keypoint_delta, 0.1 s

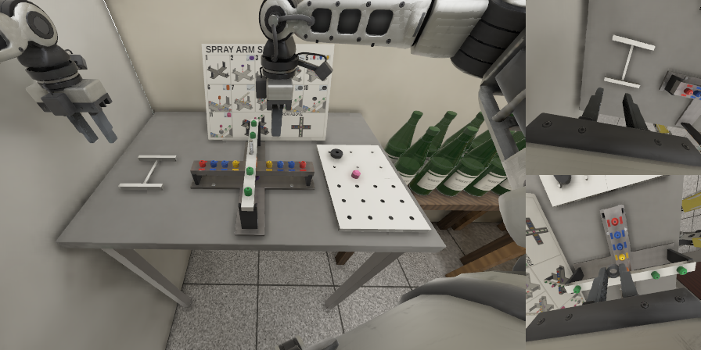R 31 263 407, 0 100 0, -1 0 -100, 21. L -374 270 379, 0 100 -1, 100 0 -1, 36. Base. Head -20 46. Camera 418, 0 72 69, 100 0 0

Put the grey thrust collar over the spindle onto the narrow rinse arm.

R456482486498500479498500521
